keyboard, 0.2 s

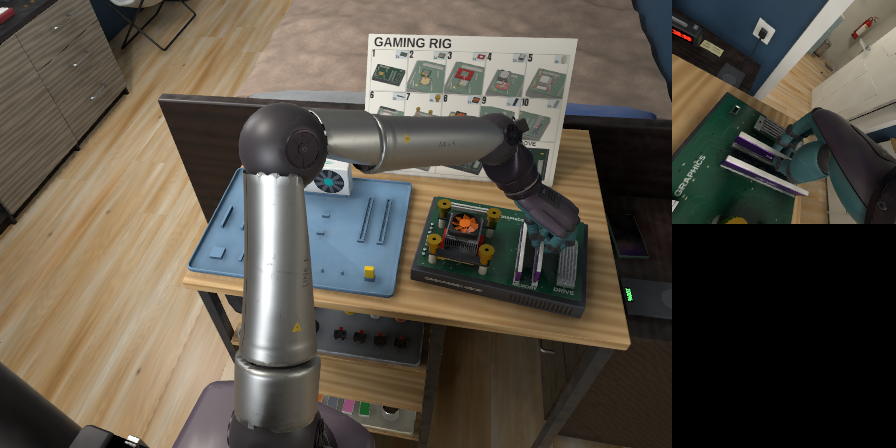R 306 683 559, 0 100 -3, 91 -1 -40, 2, tips 15 37 124, 24 53 126, 7 55 125, -10 43 56, -22 42 51. Base. Camera 774, -6 73 68, 100 8 0

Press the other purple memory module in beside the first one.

> f3 x2
